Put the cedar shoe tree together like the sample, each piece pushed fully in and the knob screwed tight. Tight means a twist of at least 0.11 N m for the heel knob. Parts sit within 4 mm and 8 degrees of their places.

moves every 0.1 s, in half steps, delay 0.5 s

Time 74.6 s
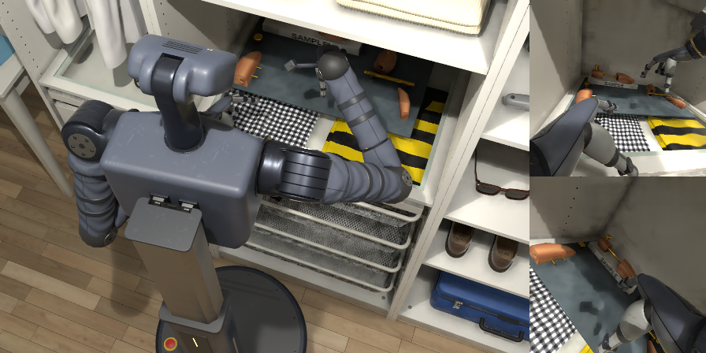C560 R529832522500599511504489599096t515488623i523606624m506606625r490540566l479539560e564825432 L478847497578562496482517403096t515512623i524395624m506394625r490460566l478461560e385847418

R591526494495570503500t500513500i500489500m500488500
R593526495495570503500t500513500i500489500m500488500
R593524495495570503500t500511500i500495500m500488500
R593526495495570503500t500504500i500495500m500495500
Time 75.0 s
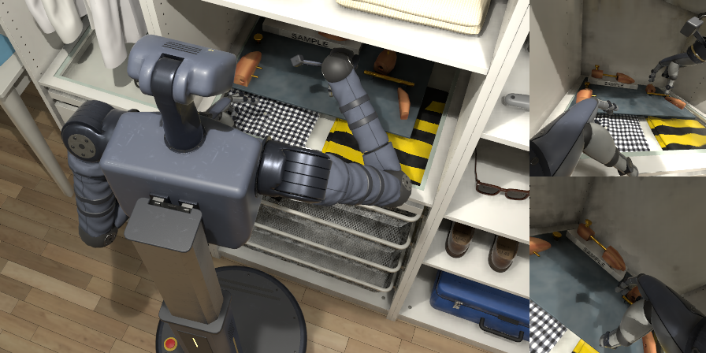C560 R542835521501600508537492593076t515501624i524589626m506593625r490540566l479539560e564827430 L478847497578562496482517403096t515512623i524395624m506394625r490460566l478461560e385847418

R593526495496570501500t500502500m500496500
R589524494498570501500t500503500
R585522494497564503500t500505499i500497499m500496499l500500499e495488534
R568518496497552503500t500502500i500499500m500499500e498486531
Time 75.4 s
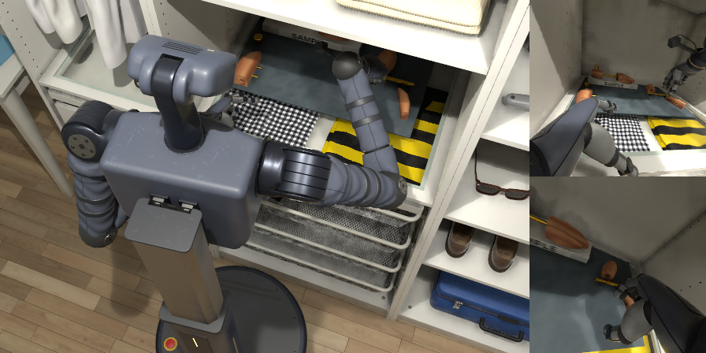C560 R562841519501600505578496562046t515516624i524577626m506578625r490540566l479539560e561829431 L478847497578562496482517403096t515512623i524395624m506394625r490460566l478461560e385847418

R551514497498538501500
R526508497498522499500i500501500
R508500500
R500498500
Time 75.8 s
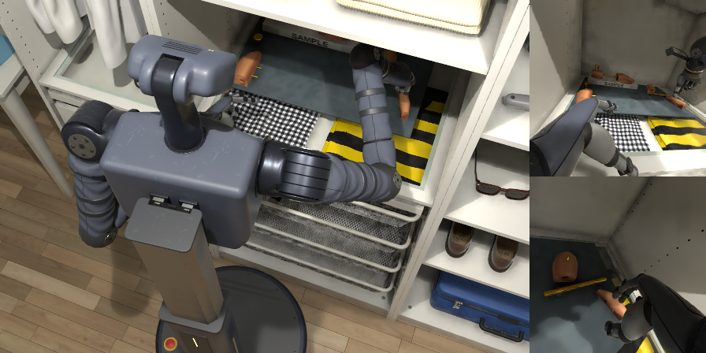C560 R581846518500600501599500517038t515520624i524573625m506573625r490540566l479539560e559828437 L478847497578562496482517403096t515512623i524395624m506394625r490460566l478461560e385847418

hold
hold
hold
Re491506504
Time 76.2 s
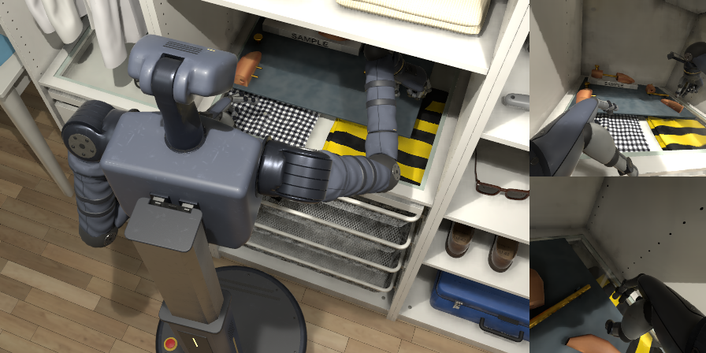C560 R588848517499600500600501498038t515520624i524573625m506573625r490540566l479539559e558826441 L478847497578562496482517403096t515512623i524395624m506394625r490460566l478461560e385847418

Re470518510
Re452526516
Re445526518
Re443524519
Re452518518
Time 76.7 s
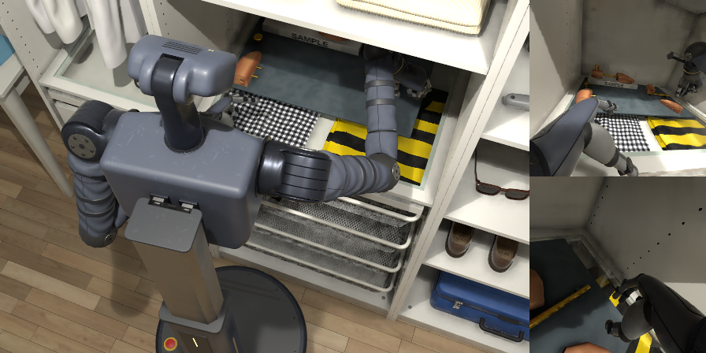C560 R588848517500600500600500499038t515520624i524573625m506573625r490540566l479539559e558827441 L478847497578562496482517403096t515512623i524395624m506394625r490460566l478461560e385847418

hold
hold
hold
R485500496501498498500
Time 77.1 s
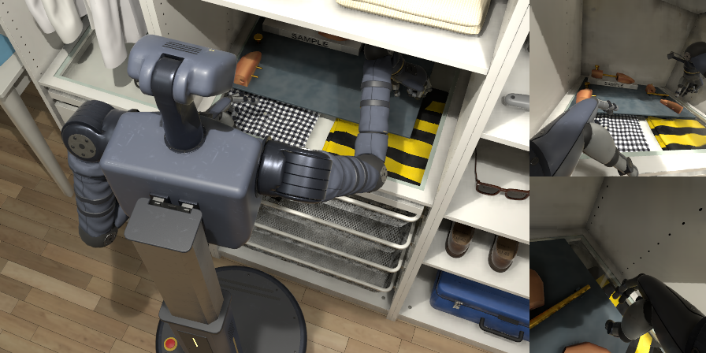C560 R587848517499600500600501499038t515520624i524573625m506573625r490540566l479539559e547832445 L478846497578562496482517403096t515512623i524395624m506394625r490460566l478461560e385847418

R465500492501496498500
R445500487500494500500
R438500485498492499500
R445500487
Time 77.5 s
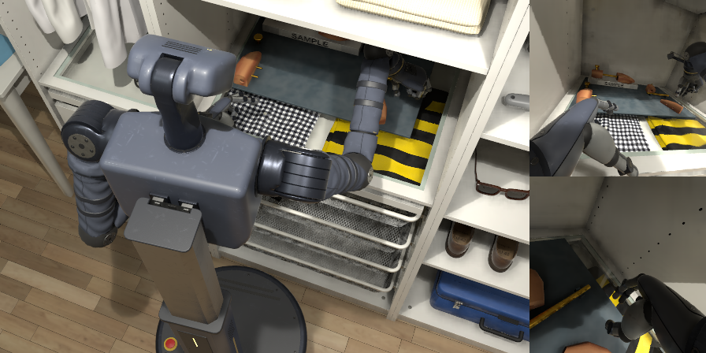C560 R587848517500600500600500499038t515520624i524573625m506573625r490540566l479539559e544833446 L478847497578562496482517403096t515512623i524395624m506394625r490460566l478461560e385847418

R461500491500496500500
R481500495
hold
hold
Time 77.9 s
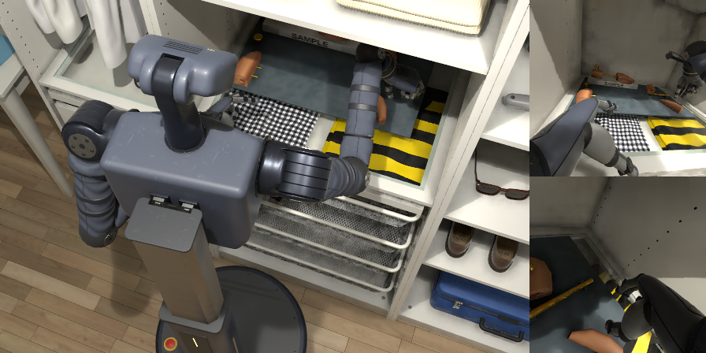C560 R577848515501600500600499503038t515520624i524573625m506573625r490540566l479539559e540837443 L478847497578562496482517403096t515512623i524395624m506394625r490460566l478461560e385847418

hold
hold
R494518500499498502500t500505500i500496500m500495500
R489538503
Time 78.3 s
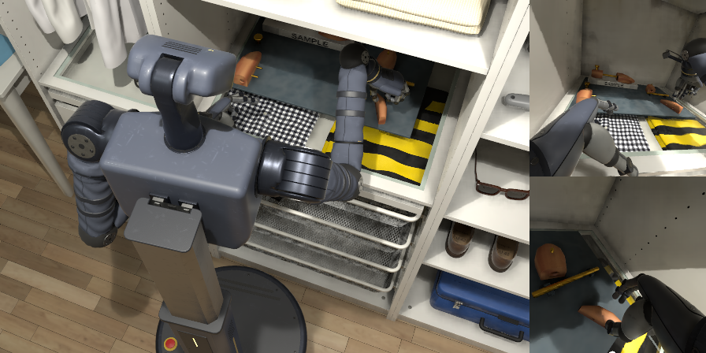C560 R572848513501600500600499505038t515520624i524573625m506573625r490540566l479539559e537838442 L478847497578562496482517403096t515512623i524395624m506394625r490460566l478461560e385847418

R491546502t500505500i500496500m500495500
R498538501t500505500i500496500m500495500
R500522500t500504500i500496500m500495500
Rt500505500i500496500m500495500
Rt500499500i500496500m500500499
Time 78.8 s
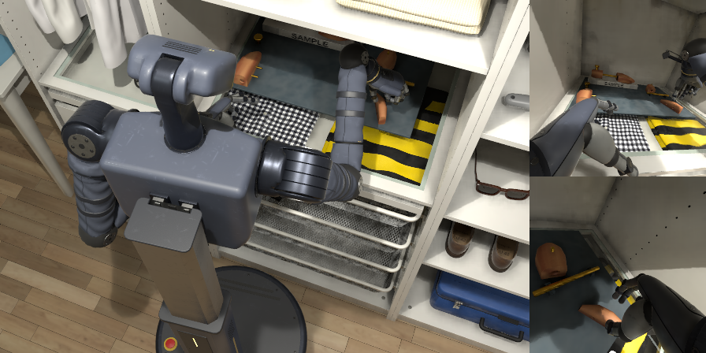C560 R571851514500600500600500506034t515522624i524571625m506570625r490540566l479539559e536839441 L478847497578562496482517403096t515512623i524395624m506394625r490460566l478461560e385847418

Rt500502499i499500500m500498499
Rt500508498i499498499m500496498r500500499
Rt501514497i499497499m500494498r500500497l501500498
Rt501515497i500494499m500493498
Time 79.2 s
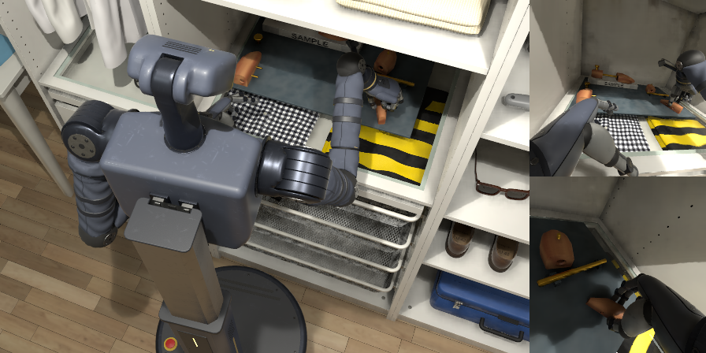C560 R571857514500600500600500506024t515527625i524566625m506566626r490540566l479539559e535841439 L478847497578562496482517403096t515512623i524395624m506394625r490460566l478461560e385847418

Rr500500497l501500497
R498498501t500513496i499494498r500500497
R486482506500498500500i499494498m500492497l501500498
R467468514500494500500r500500497l500500498
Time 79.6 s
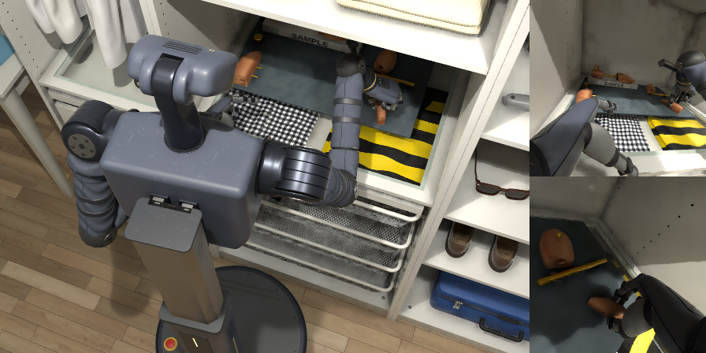C560 R571857514500600500600500506023t516528624i523566625m506565625r490540565l479539559e535841439 L478847497578562496482517403096t515512623i524395624m506394625r490460566l478461560e385847418

R439472525500490500500
R413486536500486500500r500501497l500501498
R401498541500484500500
R399502541500482500500
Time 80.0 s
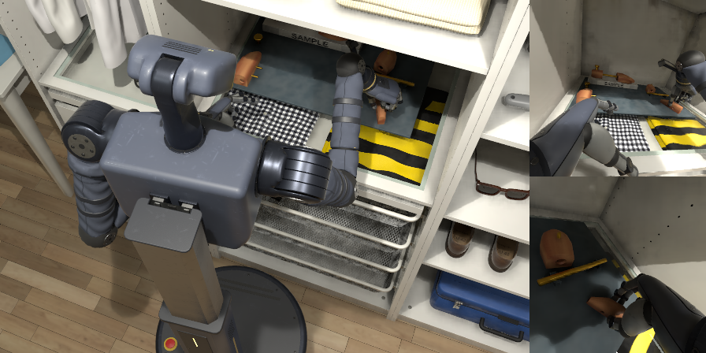C560 R569856514500600500600500506022t515528624i523565625m506565626r490540561l479539555e534840439 L478847497578562496482517403096t515512623i524395624m506394625r490460566l478461560e385847418

R401502541500482500500t501513497r500501498l500501498e460496526
R401504541499484502500e461492527
R399504541499484502500e461490529
R399502541500482500500r500502499l500501499e477484529
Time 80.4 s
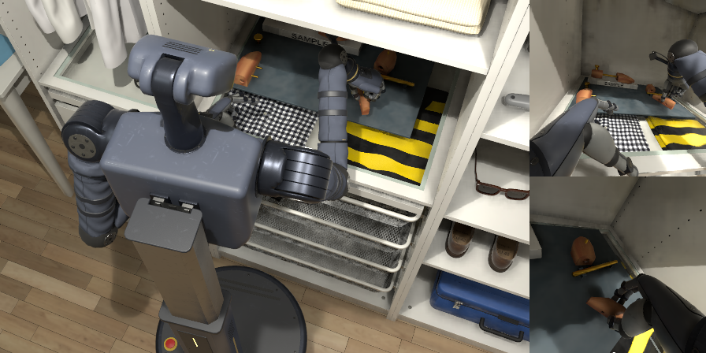C560 R553852521500600500599500516022t515528624i524565625m507565625r490540558l479540553e527840445 L478847497578562496482517403096t515512623i524395624m506394625r490460566l478461560e385847418

R406504538500484500500e497478532
R416506535501486502500e501476534
R432510529501490502500e498480529
R449512521500494500500e498484522
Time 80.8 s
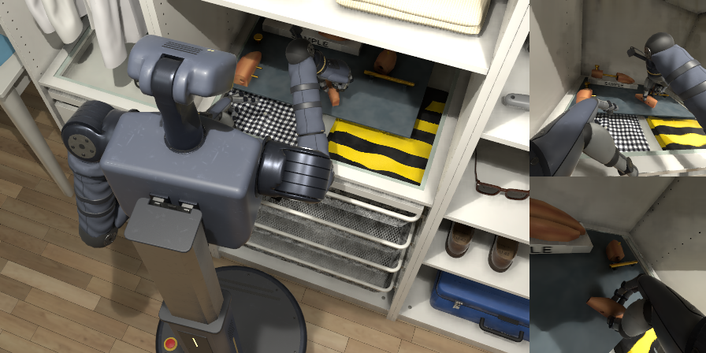C560 R532853530500600499596500528022t515528624i524565625m506565625r490541556l478541551e519838451 L478847497578562496482517403096t515512623i524395624m506394625r490460566l478461560e385847418

R472508511500496500500e499490512
hold
hold
hold
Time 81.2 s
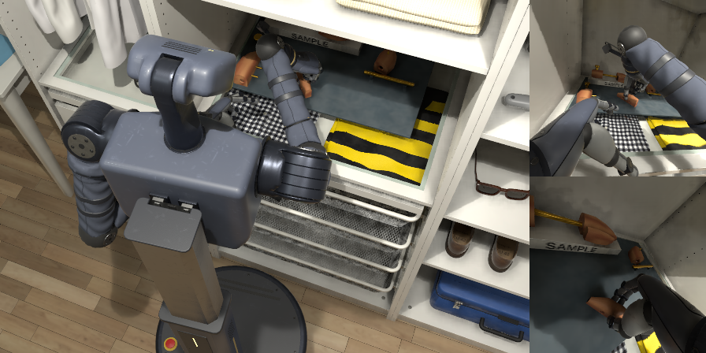C560 R513855538500600500593500538022t515528624i524565625m507565625r490543556l478542550e518834458 L478847497578562496482517403096t515512623i524395624m506394625r490460566l478461560e385847418

hold
hold
R498508499500496500500
R498514499500494500500t501510497i500496499m499495498
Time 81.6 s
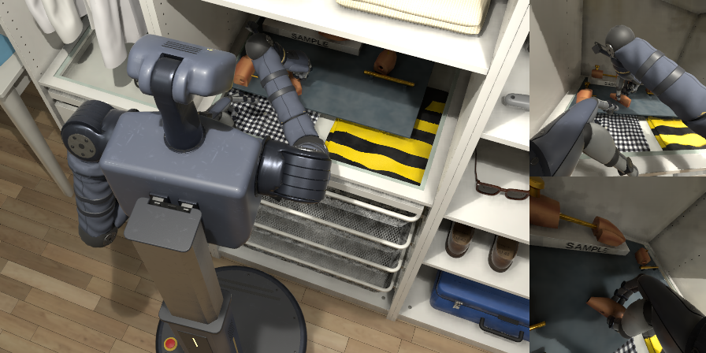C560 R510856539500600500592500539022t515528624i524565625m507565625r490543556l478542550e518832459 L478847497578562496482517403096t515512623i524395624m506394625r490460566l478461560e385847418

R500512500t500503499i500499499m500498499
Rt500499500i500501500m500501500
Rt500498500i500502500m500503500
Rt500497500i500504500m500504500
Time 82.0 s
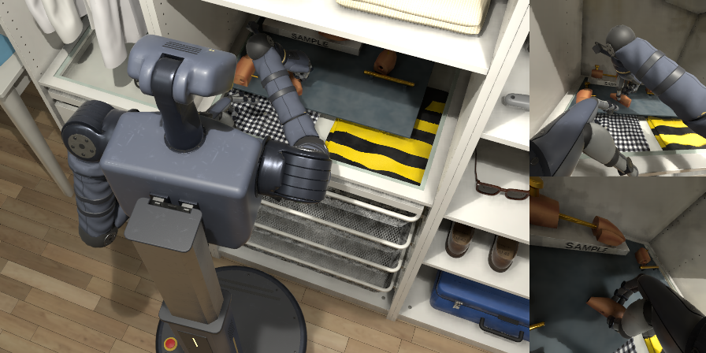C560 R510856540500600500591500540022t515528624i524565625m507565625r490543556l478542550e518833459 L478847497578562496482517403096t515512623i524395624m506394625r490460566l478461560e385847418

Rt500496500i500505500m500504500
Rt500494500i500506500m500506500r500498504l500498504
Rt500496500r500499504l500499503
R500498500r500498507l501498505
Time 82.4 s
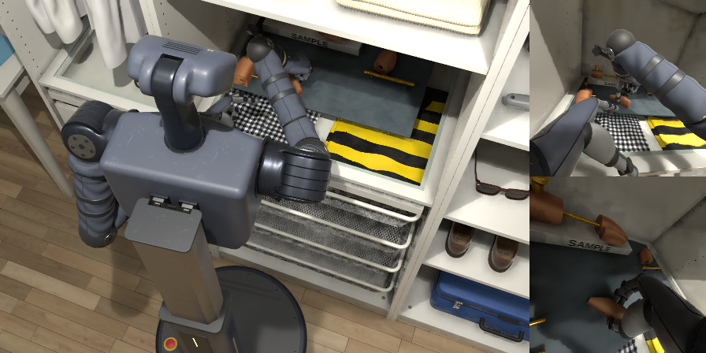C560 R510858539500600500591500542026t515526624i524566625m506566625r490543556l478542550e518833458 L478847497578562496482517403096t515512623i524395624m506394625r490460566l478461560e385847418

Rl501499503
Rr500500503
Rr500500502l500500502
Rr500500502
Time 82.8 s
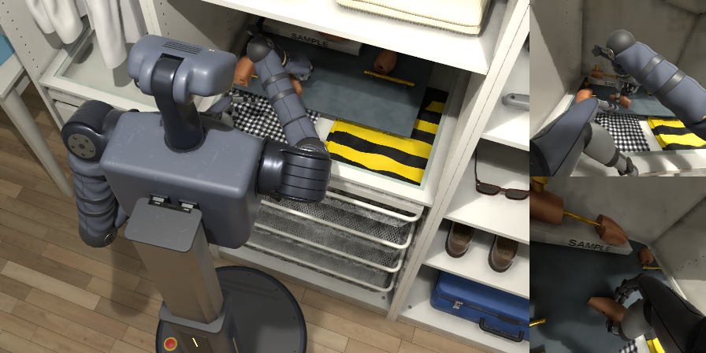C560 R510858539500600500591500542037t515520624i524573625m506573625r490542559l478540553e518833458 L478847497578562496482517403096t515512623i524395624m506394625r490460566l478461560e385847418

Rl500500502
Rr500500501l500500502
R500496500500496500500
R500478500500486500500
R500460500500472500500t500501500i500501500
R501462498500450500500i500500501
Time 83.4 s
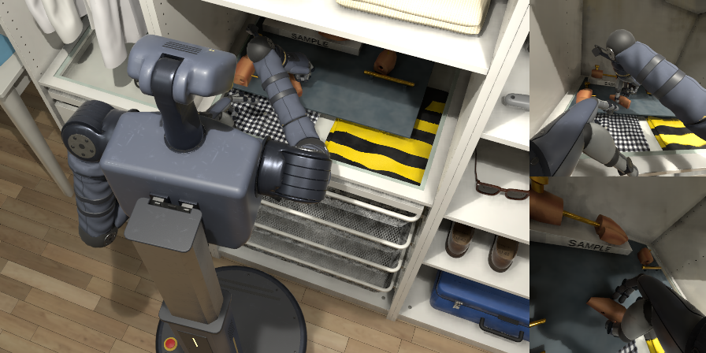C560 R510858540500600500591500542039t515520624i524573625m506574625r490541565l478539558e518833458 L478847497578562496482517403096t515512623i524395624m506394625r490460566l478461560e385847418

R501476498500434500500
R502490499500434500500i500499500e567500477
R500494500500442500500e577488484
R500498500499444502500
R500498500499442502500
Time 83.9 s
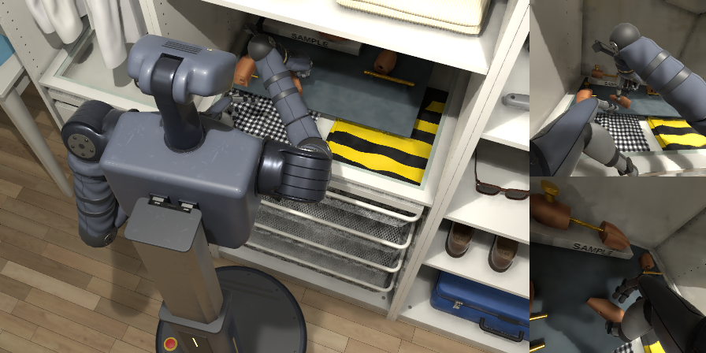C560 R510852540500600500583500555039t515520624i524574625m506574625r490541566l478539559e523833457 L478847497578562496482517403096t515512623i524395624m506394625r490460566l478461560e385847418

R500498500501434502500
R500498500502428501500e559480481
R501498498500424500500
R500498500499424502500
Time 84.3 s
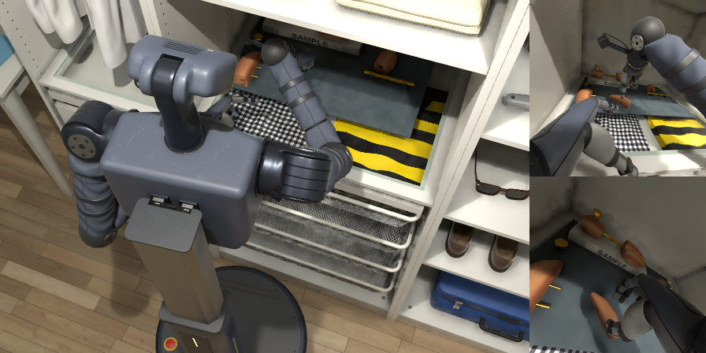C560 R510850539501600500549500587038t515521624i524573625m506574625r490541566l478539559e537832453 L478847497578562496482517403096t515512623i524395624m506394625r490460566l478461560e385847418

R501498502501432502500
R502498501501440502500
R500498500499444502500
R500498500500444500500
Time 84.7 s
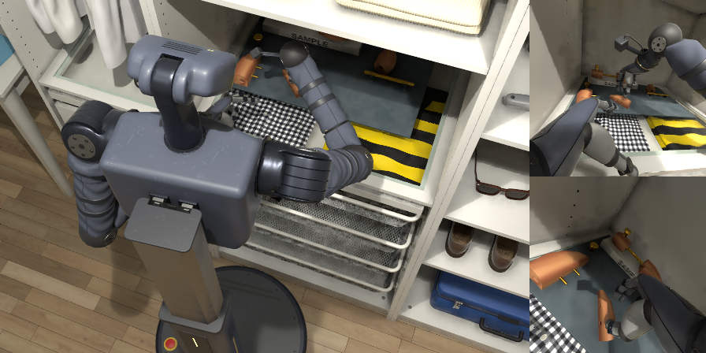C560 R509849539501600500501500600038t515521624i524573625m506574625r490541566l478539559e549828450 L478846497578562496482517403096t515512623i524395624m506394625r490460566l478461560e385847418

R500498500500436500500
R500498500500426500500
R500498500500422500500
R500498500500422500500
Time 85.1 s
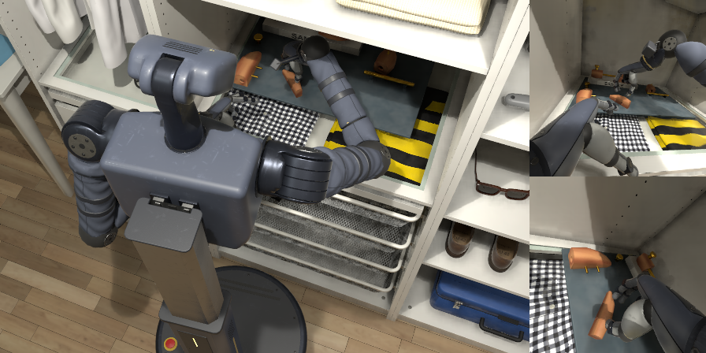C560 R510849539500600500454500589038t515521624i524573625m506574625r490541566l478539559e555823450 L478847497578562496482517403096t515512623i524395624m506394625r490460566l478461560e385847418

R498498499500422500500
R498498499500422500500
R500498500500424500500
R500498500500426500500
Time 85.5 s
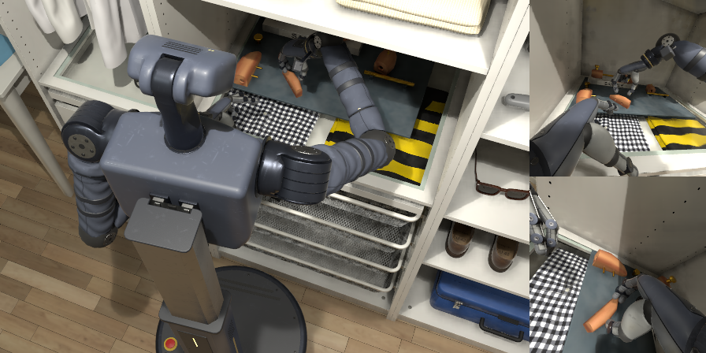C560 R510849539500600500417500556038t515521624i524573625m506574625r490541566l478539559e555817457 L478847497578562496482517403096t515512623i524395624m506394625r490460566l478461560e385847418

R498498499500438500500
R498498499500456500500
R500498500500476500500
hold
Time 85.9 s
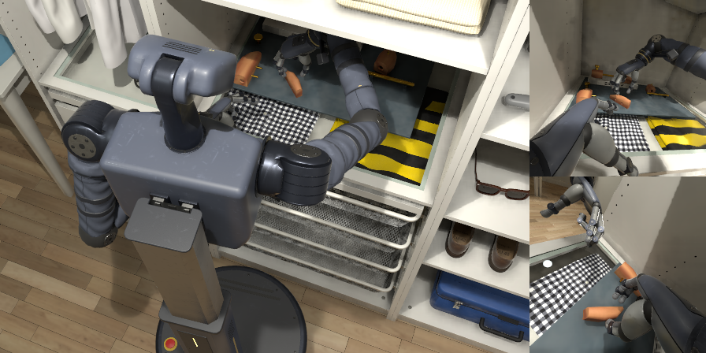C560 R509848539500600500400500501038t515521624i524573625m506574625r490541566l478539559e549809468 L478847497578562496482517403096t515512623i524395624m506394625r490460566l478461560e385847418

hold
hold
hold
R502520501499502498500t500504500i500496500m500496500
